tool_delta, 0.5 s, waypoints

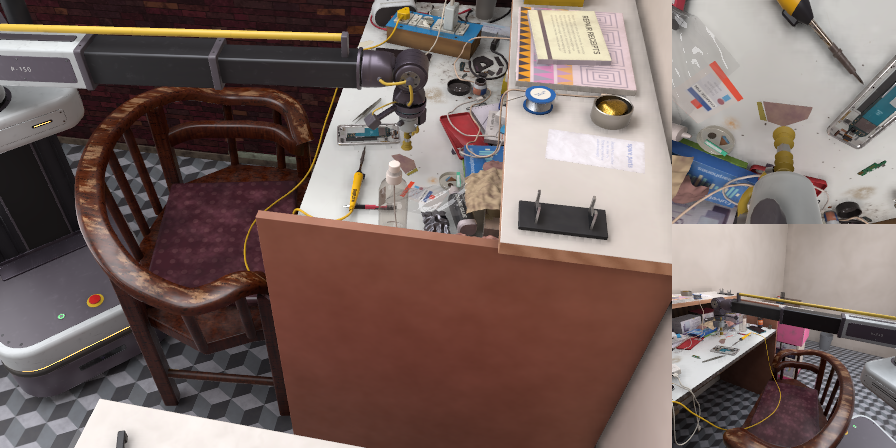R 121 904 1126, -1 100 0, -70 0 72, 40. Camera 950, -3 71 70, 100 4 0

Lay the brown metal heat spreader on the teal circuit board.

R500500547501499500500
